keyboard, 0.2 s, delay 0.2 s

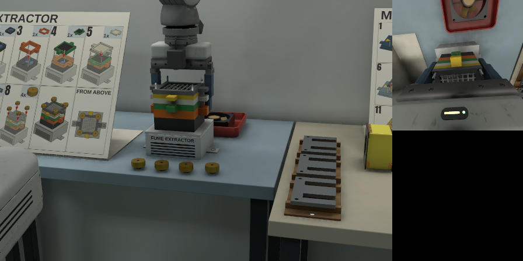R -30 252 998, 1 100 0, 97 -1 -26, 94. Base. Camera 1141, 0 30 96, 100 1 0

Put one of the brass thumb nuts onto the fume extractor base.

> r25
